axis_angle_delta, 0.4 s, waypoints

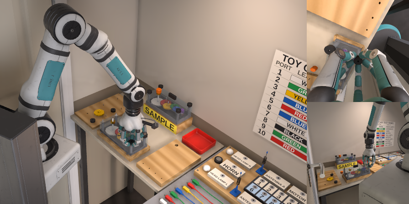R 401 -184 894, 0 0 -100, -64 77 0, 23, tips 0 -20 146, 18 -6 146, 11 16 146, -11 17 146, -18 -5 146. Base. Camera -640 -737 1928, 75 34 -58, 45 -89 7

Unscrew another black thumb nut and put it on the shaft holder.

position: 0.0 0.1 0.1; rotation: 0.00 0.00 -1.00 47.0; gripper: 2.9; thumb: 0.0 -0.3 0.0; index: 0.3 0.0 0.0; middle: 0.2 0.2 0.0; ring: -0.3 0.2 0.0; little: -0.3 -0.1 0.0
